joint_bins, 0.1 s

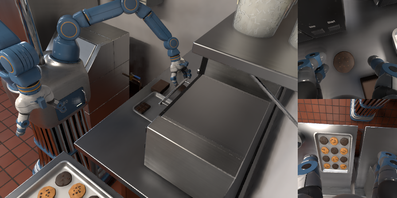R joints -3 14 -8 105 -21 61 -85, 430 -272 315, 0 0 -100, 0 100 0, 115, tips 0 -72 116, 15 70 117, -15 70 117. L joints 51 51 12 74 9 25 20, 543 527 78, 52 -9 -85, -20 -98 -1, 82, tips 0 53 116, 15 -52 117, -16 -52 117. Torso joints 322. Camera 980 -496 853, -41 63 -66, 81 58 6

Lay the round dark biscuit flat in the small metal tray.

128 128 128 128 128 128 128 255 128 128 128 128 128 128 128 128 128 128 129 128 127 129 126 128 182 128 128 128 128 128 128 128 128 128 128
